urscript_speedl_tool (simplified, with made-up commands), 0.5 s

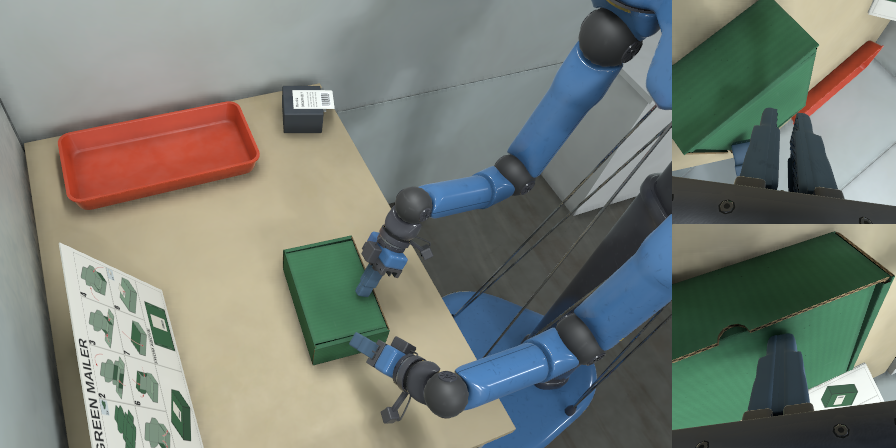R 156 1119 660, -37 83 -43, 35 -30 -89, 0. L 142 1084 517, -58 50 64, -67 -74 -3, 14. Base. Camera 1996, 7 80 60, 100 -8 0

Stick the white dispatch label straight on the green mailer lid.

right: speedl(in_tool([-0.015, -0.093, -0.107, -0.07, -0.20, 0.27]), a=5)
right: rq_move(214)
left: speedl(in_tool([0.019, 0.029, 0.005, 0.36, 0.19, -0.45]), a=5)
left: rq_move(226)
set_base([0.000, 0.000, 0.000])
